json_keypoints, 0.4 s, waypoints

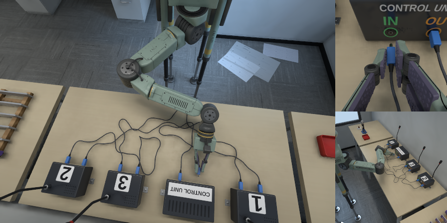R 831 113 801, 80 0 -60, -1 -100 0, 13. Base. Camera 867 -8 1495, -37 -7 -93, -13 99 -2
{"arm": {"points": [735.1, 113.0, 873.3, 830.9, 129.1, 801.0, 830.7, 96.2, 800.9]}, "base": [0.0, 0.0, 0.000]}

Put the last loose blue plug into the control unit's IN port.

{"arm": {"points": [737.4, 114.1, 873.2, 833.2, 123.7, 800.9, 833.1, 103.6, 800.9]}, "base": [0.1, 0.0, 0.000]}
